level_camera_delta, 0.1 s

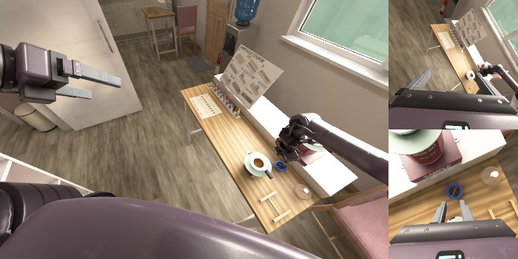R 455 647 311, 34 94 3, 8 0 -100, 32. L -217 192 262, 47 69 55, 88 -44 -21, 110. Base. Camera 768, 0 80 60, 100 0 0

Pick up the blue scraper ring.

R506508504500518500497 L500500500 B500500500
